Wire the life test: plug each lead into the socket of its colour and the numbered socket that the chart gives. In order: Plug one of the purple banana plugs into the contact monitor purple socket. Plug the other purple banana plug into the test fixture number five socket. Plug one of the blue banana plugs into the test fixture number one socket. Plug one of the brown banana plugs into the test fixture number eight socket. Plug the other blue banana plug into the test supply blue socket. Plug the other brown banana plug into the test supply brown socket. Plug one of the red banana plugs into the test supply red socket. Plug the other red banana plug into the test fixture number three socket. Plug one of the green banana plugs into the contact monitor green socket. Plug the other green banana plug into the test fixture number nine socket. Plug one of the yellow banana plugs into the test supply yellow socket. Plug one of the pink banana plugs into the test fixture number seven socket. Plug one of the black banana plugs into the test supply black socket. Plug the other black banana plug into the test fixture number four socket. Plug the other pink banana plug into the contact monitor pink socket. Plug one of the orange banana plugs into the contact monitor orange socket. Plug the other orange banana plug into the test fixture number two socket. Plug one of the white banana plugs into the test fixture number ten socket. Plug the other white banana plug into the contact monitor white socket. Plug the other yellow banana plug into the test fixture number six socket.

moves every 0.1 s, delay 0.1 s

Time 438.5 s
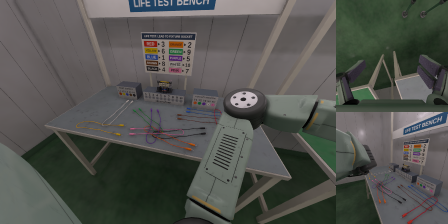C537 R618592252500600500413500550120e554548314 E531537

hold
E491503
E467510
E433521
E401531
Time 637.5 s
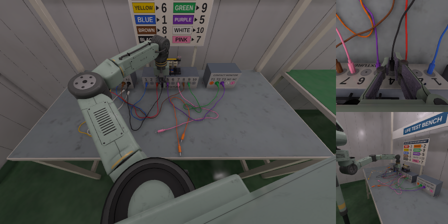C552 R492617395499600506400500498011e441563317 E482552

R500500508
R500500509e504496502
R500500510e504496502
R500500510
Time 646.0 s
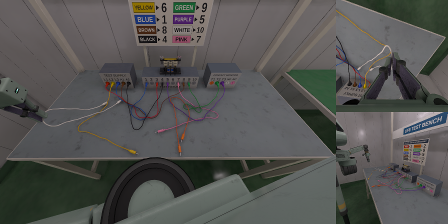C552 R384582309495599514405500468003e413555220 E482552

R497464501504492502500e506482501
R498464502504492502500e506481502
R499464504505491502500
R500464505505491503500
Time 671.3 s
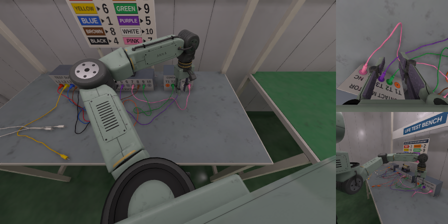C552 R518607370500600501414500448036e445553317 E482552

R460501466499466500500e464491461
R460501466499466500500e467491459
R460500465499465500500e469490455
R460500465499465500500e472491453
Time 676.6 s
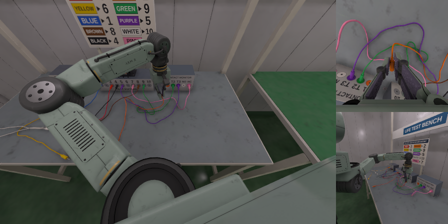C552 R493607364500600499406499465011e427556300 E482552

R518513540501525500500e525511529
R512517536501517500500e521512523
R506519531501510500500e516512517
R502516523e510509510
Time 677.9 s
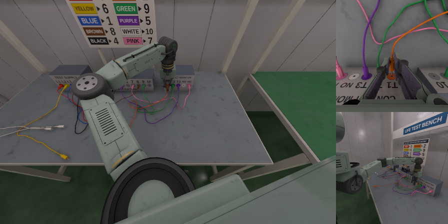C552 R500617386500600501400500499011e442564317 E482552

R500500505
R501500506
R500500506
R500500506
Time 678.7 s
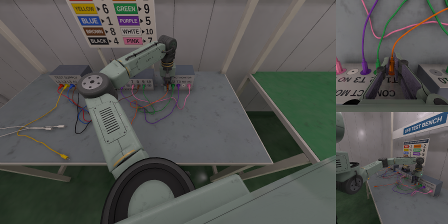C552 R500617390500600499400500499011e444565320 E482552

R500500511
R500501512
R500501512
R499500513
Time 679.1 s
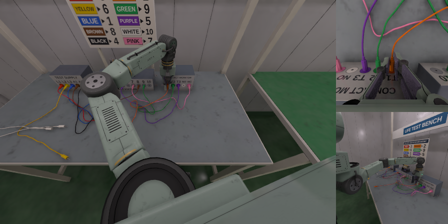C552 R500617392500600498400500499011e446565321 E482552

R499500514
R499500515504499500500
R500501501501500500500
hold
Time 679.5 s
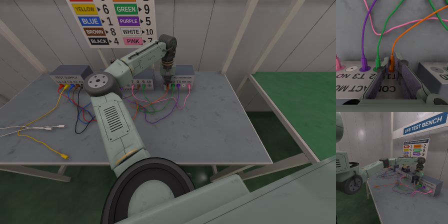C552 R500617393500600497400500498011e448566322 E482552

hold
hold
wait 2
R500501500
hold
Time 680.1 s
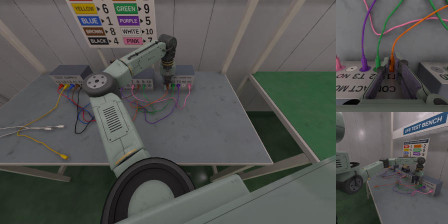C552 R500617392500600497400500499011e447566321 E482552

R500501499
hold
hold
R500501500499500500512
hold
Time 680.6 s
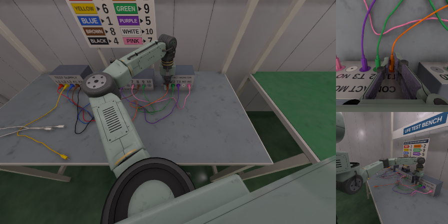C552 R500617392500600498400500499011e447566321 E482552

hold
hold
hold
hold
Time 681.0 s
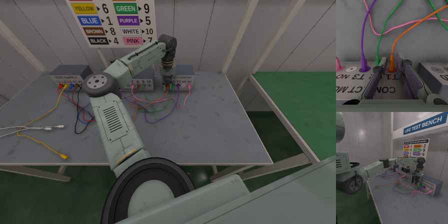C552 R500618392500600497400500499023e447566321 E482552

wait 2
R500494496501500500500
R500486490501501500513
R497478481501505500500e486486487
R493475473502512500500
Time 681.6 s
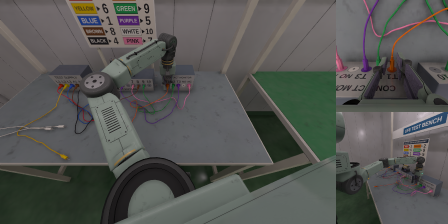C552 R500615390500600498400500499024e445564320 E482552

R486481468501523500500
R480492466500532500500
R477499465499537500500e470506473
R475501463499540500500e471506471
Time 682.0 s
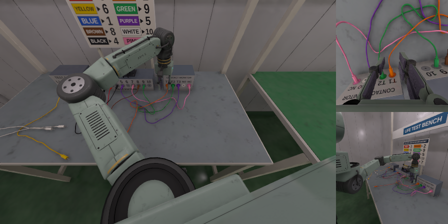C552 R495607377500600500404500529036e435561311 E482552

R476501464499540499500e472503468
R476501464499541500500e474496465
R475500464499541500500e476499465
R476500464499540500500e477503464
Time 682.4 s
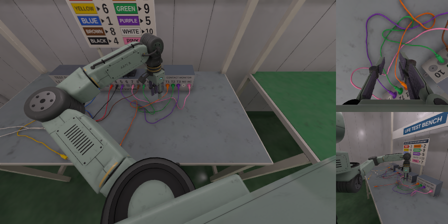C552 R485608361500600500437500578036e423562297 E482552

R476501464499540500500e479496460
R475501463499540500500e481498459
R476500464499539500500e483501459
R476501465499540500500e486498458
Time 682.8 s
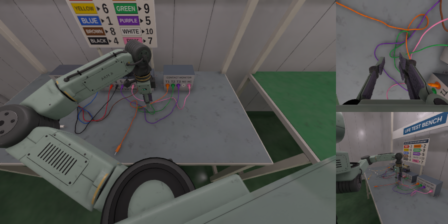C552 R474608346500600500492500600036e414562280 E482552

R476501465499540500500e487503457
R476500465500540500500e490499453
R476501464500540500500e492501451
R476501463499540500500e496496450
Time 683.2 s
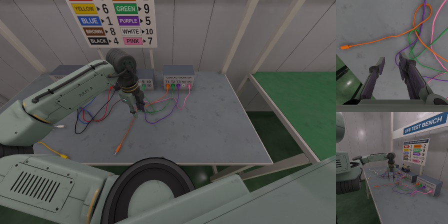C552 R464608330500600501549499587036e408562261 E482552

R476501464499541500500e498502451
R475500464500541500500e502500447
R475503464500538500500e505505449
R474507462499536501500e508503444
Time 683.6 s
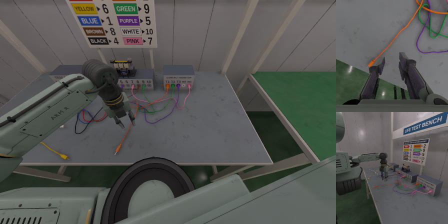C552 R454608315501600501589499545036e408563238 E482552

R474513462499531500500e511511446
R476516464499524500500e512520452
R482515473500516500500e510523464
R488510483500509501500e507515478
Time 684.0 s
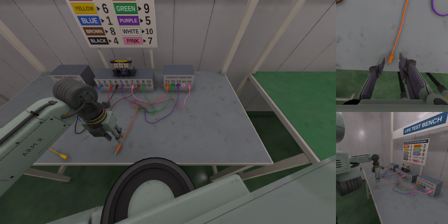C552 R442614297501600500600499498036e413571212 E482552

R495505493e503506491
R499502498499501500500e501499500
R500500500e500497503
Re500498501
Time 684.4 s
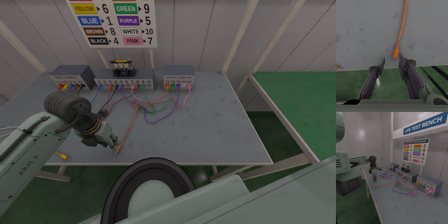C552 R440616294500600500600500493036e414572209 E482552

hold
hold
hold
R502502502500503500490
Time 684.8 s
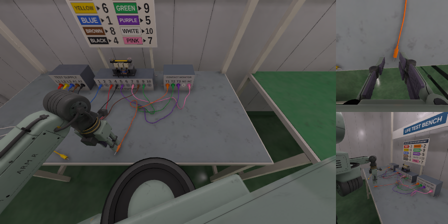C552 R440615294500600500600500493036e414571209 E482552

R504504504499506500500
R508508508498510501500e493498514
R510513510498513501500e492501519
R508520508499510500500e495506514
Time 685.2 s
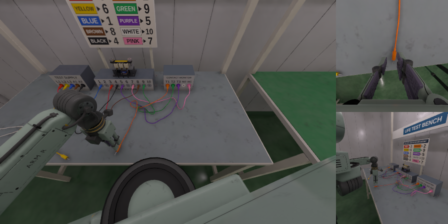C552 R443620297499600497598500479026e412573215 E482552

R504524504500505500500
R501519501500502500500
R500511500500501500474
R500506500
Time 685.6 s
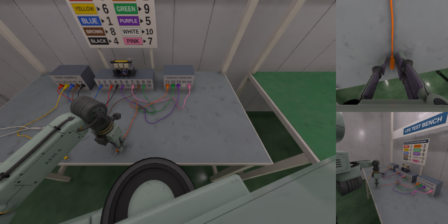C552 R444627298499600497597500475026e411576217 E482552

hold
R500501500
hold
hold
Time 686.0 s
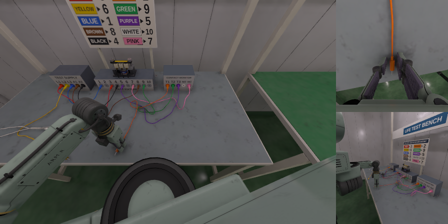C552 R444628298499600497597500475019e411577217 E482552

hold
hold
hold
R500491500
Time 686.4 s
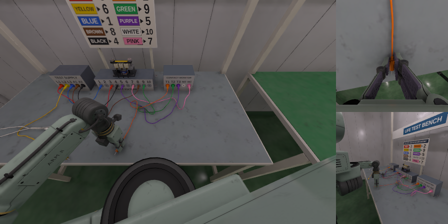C552 R444628298499600497597500475011e411577216 E482552

R500481501501499500500
R499466504501495500500
R496455508501489499500e500471508
R494456516500478499500
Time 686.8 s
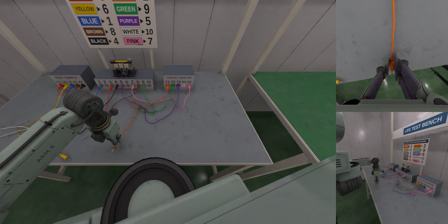C552 R443615300500600499598500482011e411570218 E482552

R491461524500467500500
R489468529500460500500e500465523
R488471531501458500500e503464522
R488473531501458501500e505465522
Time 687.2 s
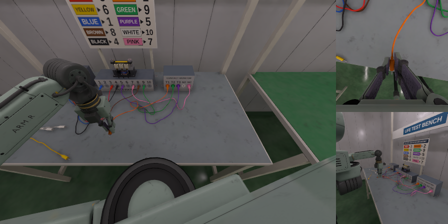C552 R439601311501600499593500536011e411555228 E482552

R488473532501458501500e506467523
R488475532501456501500e508468523
R487480531501456501500
R484487530501456501500e502491525
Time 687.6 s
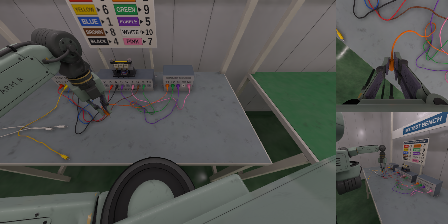C552 R434590325500600499553500585011e414542238 E482552

R481493530501454500500e499498526
R479502529500454500500e497505526
R478507528500454501500e498504524
R478510528500455501500e501500522
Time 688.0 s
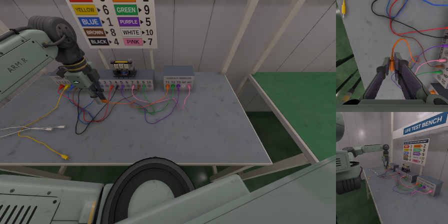C552 R426589336501600499497501600011e413542247 E482552

R477510528501454501500e499507524
R478511528501454501500e498512524
R478512528500455501500e502504525
R477514531500458500500e505500528
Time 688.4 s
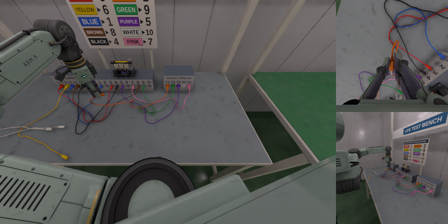C552 R416594348501600500434501575011e413545257 E482552

R476517534501460500500
R475522538501463501500
R476525540501468501500
R480528542501473501500e510517541
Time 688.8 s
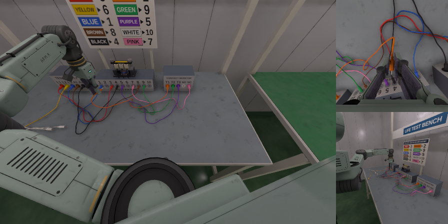C552 R406601363501600500404501528011e415548271 E482552

R484529540502480501500e511518540
R489528537501487501500e514518537
R493526532501493501500
R497520524501497501500
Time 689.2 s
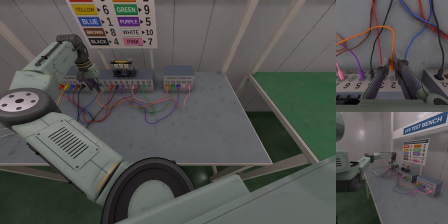C552 R400613379501600500400501501011e420555289 E482552

R499515516
R500508508
hold
hold
